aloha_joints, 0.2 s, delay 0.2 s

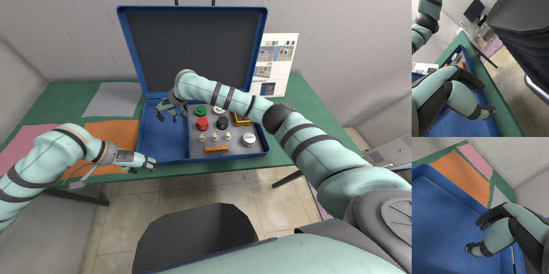R joints 71 26 -54 82 89 -73 12, 535 51 875, 0 0 -100, 36 93 0, 38, tips 12 14 105, 18 65 106, 3 64 105. L joints 31 54 -25 134 111 -95 2, 331 141 882, -1 1 -100, 1 100 1, 38, tips 13 -14 105, 18 -65 105, 4 -65 105. Torso joints 216. Base. Head -12 49. Camera 150 -15 1324, 52 -13 -85, -20 -98 3
[0.534, 0.943, -0.430, 2.335, 1.929, -1.654, 0.030, 0.47, 0.013, -0.014, 0.105, 0.018, -0.065, 0.105, 0.004, -0.065, 0.105, 1.241, 0.458, -0.941, 1.437, 1.561, -1.269, 0.217, 0.47, 0.012, 0.014, 0.105, 0.018, 0.065, 0.106, 0.003, 0.064, 0.105, 0.216, 0.000, 0.000, 0.000, -0.202, 0.851]

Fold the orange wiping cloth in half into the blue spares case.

[0.610, 0.887, -0.513, 2.286, 1.995, -1.701, -0.083, 0.48, 0.013, -0.014, 0.105, 0.018, -0.065, 0.105, 0.004, -0.065, 0.106, 1.297, 0.360, -0.915, 1.236, 1.692, -1.296, -0.046, 0.47, 0.012, 0.014, 0.105, 0.018, 0.065, 0.106, 0.003, 0.065, 0.105, 0.216, 0.000, 0.000, 0.000, -0.202, 0.851]
